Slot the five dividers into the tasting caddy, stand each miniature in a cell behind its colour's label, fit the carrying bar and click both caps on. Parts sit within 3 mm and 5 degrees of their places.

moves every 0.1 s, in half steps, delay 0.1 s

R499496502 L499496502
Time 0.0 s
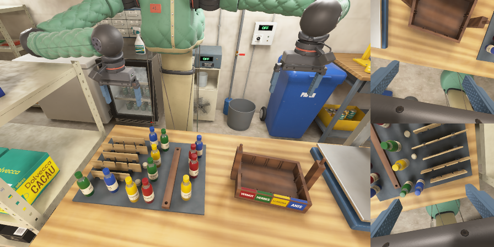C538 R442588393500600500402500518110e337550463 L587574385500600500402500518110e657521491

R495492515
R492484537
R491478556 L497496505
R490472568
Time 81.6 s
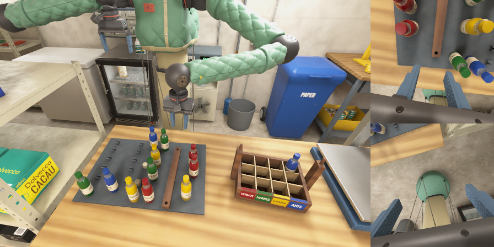C538 R423563465500600500402500518110e302530489 L487618396500600500403500525042e601558451

L397510535e418530458
L403510533e419526462
L414508529e425526469
L435508522e439522478
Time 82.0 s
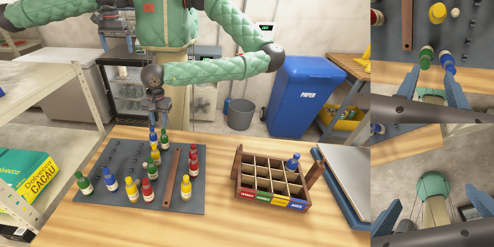C538 R422563465500600500402500518110e302530489 L468620402500600500403500525042e589563445

L462504513e459514485
L483500508
hold
hold
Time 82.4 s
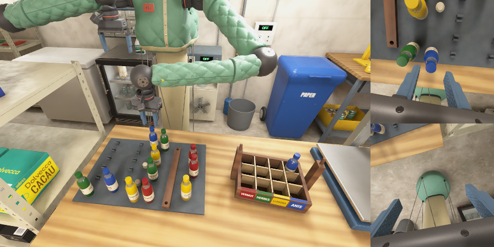C538 R422563465500600500402500518110e302530489 L461622404500600500403500525042e581565442

hold
L500496502
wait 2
L502498501
hold
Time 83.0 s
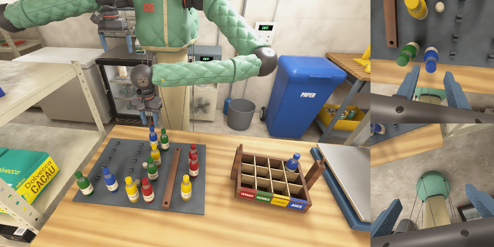C538 R422563465500600500402500518110e302530489 L461622404500600500403500525042e582565442

hold
hold
L501518504
L503538505
L503542505
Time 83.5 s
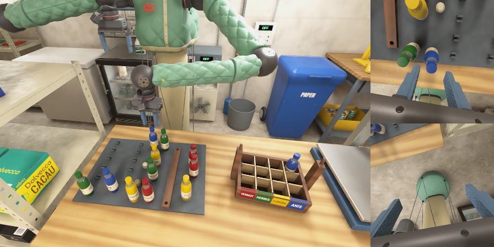C538 R422563465500600500402500518110e302530489 L461623404500600500403500525042e582566442

L502532501
L500520502
hold
hold
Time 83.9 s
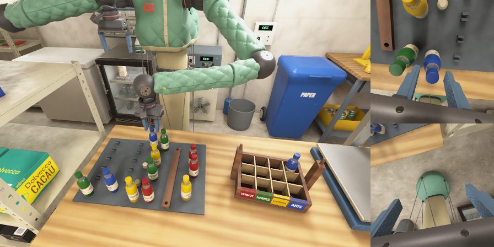C538 R422563465500600500402500518110e302530489 L461631404500600500403500525042e581570444

hold
L500496502500500500460
L500496502500500500460
L500498502500500500460
L500498502500500500461
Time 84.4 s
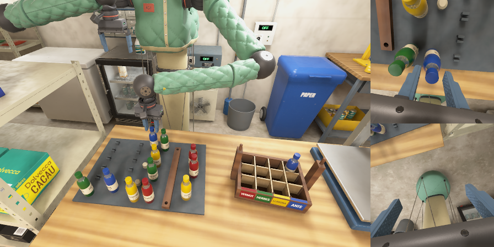C538 R422563465500600500402500518110e302530489 L461631404500600500403500525028e581570444

hold
hold
L503488503
L503470503
L500440502
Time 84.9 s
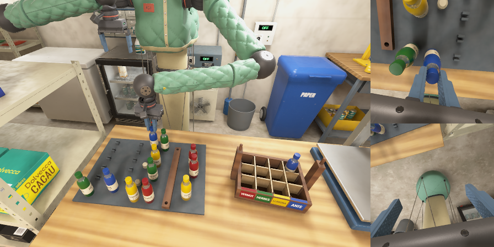C538 R422563465500600500402500518110e302530489 L462630405500600500403500525020e581569444

L499408502e495462479
L500388500e498452476
L504382499e494454477
L516392488e502458483
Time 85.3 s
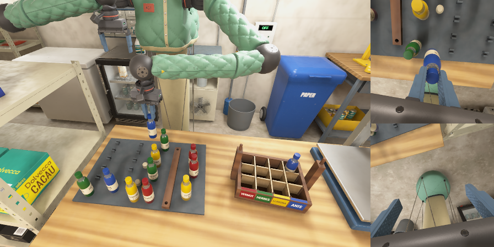C538 R422563465500600500402500518110e302529489 L462610404500600500403500525020e582562441

L535400465e512456489
L555426446e526458498
L571454434
L584470429
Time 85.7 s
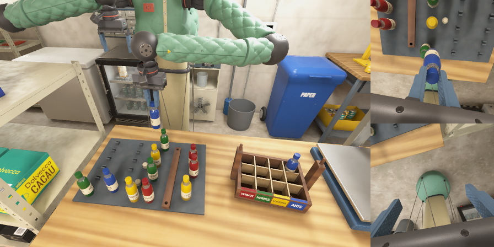C538 R422563465500600500402500518110e302530489 L472592394500600500403500525020e589550440

L588476428
L589476432
L589476435
L590476439e530476513
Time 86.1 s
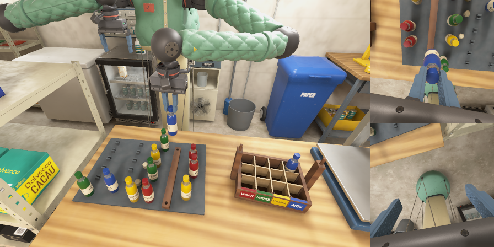C538 R423563465500600500402500518110e302530489 L491587378500600501403500525020e599546444

L591476443e528476512
L594476445e526480512
L597476448e524484513
L598474454e524482515
